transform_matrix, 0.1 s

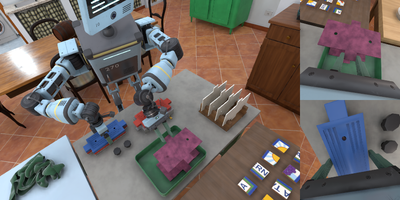R 490 -236 41, 2 0 -100, 97 25 2, 110. L 710 41 137, 62 17 -76, 26 -97 0, 35. Base. Camera 1068 -92 810, -66 17 -73, 39 91 -14
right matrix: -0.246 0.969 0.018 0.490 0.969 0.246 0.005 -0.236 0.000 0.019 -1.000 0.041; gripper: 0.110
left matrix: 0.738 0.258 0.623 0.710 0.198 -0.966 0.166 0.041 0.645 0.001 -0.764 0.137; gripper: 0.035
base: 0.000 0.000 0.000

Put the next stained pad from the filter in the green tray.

left matrix: 0.737 0.259 0.624 0.710 0.198 -0.966 0.166 0.041 0.646 0.001 -0.763 0.134; gripper: 0.025
